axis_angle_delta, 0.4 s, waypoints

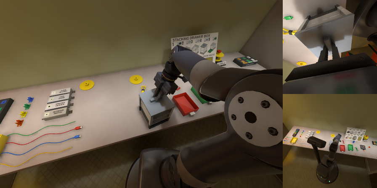R 358 115 181, -17 30 -94, -87 -50 0, 15. Base. Camera 15 161 613, 64 6 -77, 9 -100 0

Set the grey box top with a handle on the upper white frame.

position: -0.1 0.0 0.0; gripper: 2.9
base: 0.0 0.0 0.0
